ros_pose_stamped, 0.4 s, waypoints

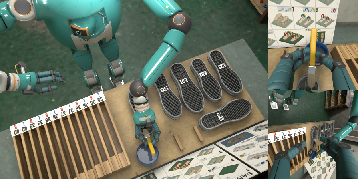R 397 -204 307, 1 71 -70, -1 70 71, 36, tips 0 -27 146, 12 26 147, -12 26 147. L 700 48 116, 79 -13 -60, -15 -99 2, 10, tips 0 13 145, 12 -14 146, -12 -14 146. Base. Camera 842 -56 1118, -35 13 -93, 38 92 -2
right_pose: {position: {x: 0.3968, y: -0.2037, z: 0.3067}, orientation: {x: -0.002, y: 0.923, z: 0.385, w: 0.004}}
right_gripper: {position: 0.0362}
right_thumb: {thumb_x: 0.0000, thumb_y: -0.0273, thumb_z: 0.1458}
right_index: {index_x: 0.0115, index_y: 0.0260, index_z: 0.1468}
right_middle: {middle_x: -0.0115, middle_y: 0.0260, middle_z: 0.1468}
left_pose: {position: {x: 0.6999, y: 0.0483, z: 0.1159}, orientation: {x: 0.891, y: -0.065, z: 0.447, w: 0.043}}
left_gripper: {position: 0.0099}
left_thumb: {thumb_x: 0.0000, thumb_y: 0.0126, thumb_z: 0.1451}
left_index: {index_x: 0.0115, index_y: -0.0145, index_z: 0.1460}
left_middle: {middle_x: -0.0115, middle_y: -0.0143, middle_z: 0.1461}
base: {forward: 0.0000, left: 0.0000, turn_left: 0.000}

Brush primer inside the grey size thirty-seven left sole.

right_pose: {position: {x: 0.3968, y: -0.2036, z: 0.3067}, orientation: {x: -0.002, y: 0.923, z: 0.385, w: 0.004}}
right_gripper: {position: 0.0358}
right_index: {index_x: 0.0115, index_y: 0.0257, index_z: 0.1470}
right_middle: {middle_x: -0.0115, middle_y: 0.0257, middle_z: 0.1470}
left_pose: {position: {x: 0.6911, y: 0.0713, z: 0.1163}, orientation: {x: 0.890, y: -0.066, z: 0.449, w: 0.042}}
left_gripper: {position: 0.0000}
left_thumb: {thumb_x: 0.0000, thumb_y: -0.0096, thumb_z: 0.1335}
left_index: {index_x: 0.0115, index_y: 0.0041, index_z: 0.1375}
left_middle: {middle_x: -0.0115, middle_y: 0.0026, middle_z: 0.1396}
base: {forward: -0.0001, left: 0.0000, turn_left: 0.000}
